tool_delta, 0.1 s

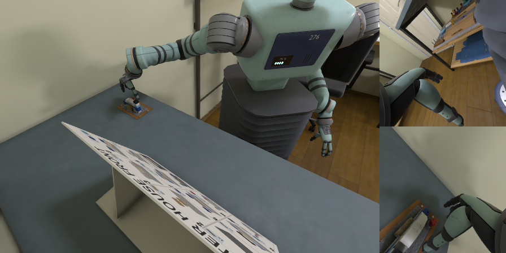R -279 438 692, 0 100 0, -78 0 63, 60, tips 12 -10 103, 13 88 104, 5 37 63. L 601 715 595, 0 100 1, -12 -1 99, 81, tips 13 10 103, 18 -89 104, 3 -90 105. Base. Camera 1286, -3 68 73, 100 4 0

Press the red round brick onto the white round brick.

R500500500500500500478t500516502i499483502m500500500 L500500500500500500500 B500500500
